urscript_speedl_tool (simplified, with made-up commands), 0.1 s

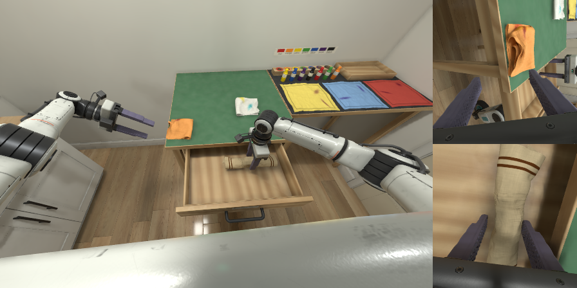R 161 594 329, 0 100 0, -8 0 100, 60. L -300 476 417, 79 61 6, 60 -80 5, 85. Base. Head -6 54. Camera 1322, 0 81 58, 100 0 0

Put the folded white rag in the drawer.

right: speedl(in_tool([-0.006, -0.007, -0.062, -0.15, 0.04, 0.01]), a=5)
right: rq_move(135)
left: speedl(in_tool([0.000, 0.000, 0.000, 0.00, 0.00, 0.00]), a=5)
left: rq_move(87)
set_base([0.000, 0.000, 0.00])
set_head([0.00, 0.00])
